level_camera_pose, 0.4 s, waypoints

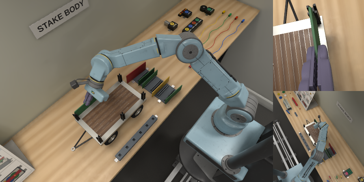R -232 725 384, -47 72 -51, -74 0 67, 2. Base. Camera 1740, -2 86 51, 100 2 0
R442681346453572449426500567002 B500500500

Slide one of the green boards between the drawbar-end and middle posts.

R442687346453572449426500567017
